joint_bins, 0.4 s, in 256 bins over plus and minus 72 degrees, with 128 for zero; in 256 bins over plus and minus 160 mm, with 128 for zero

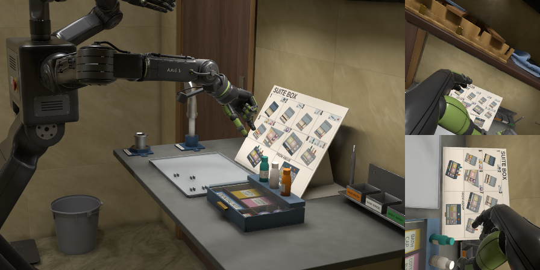R joints 13 103 -18 103 97 -34 -43, 481 -511 213, 38 -41 -82, 74 67 1, 40, tips 15 9 124, 15 85 126, 6 44 74, -10 41 66, -22 39 59. L joints 114 12 -56 114 58 -92 143, 369 -123 549, 29 -87 -39, -95 -31 -2, 96, tips 15 12 123, 21 -106 124, 4 -106 125, -13 -107 122, -28 -104 102. Torso joints 443. Camera -328 -1829 598, 44 86 -25, 89 -45 2

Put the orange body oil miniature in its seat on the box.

done
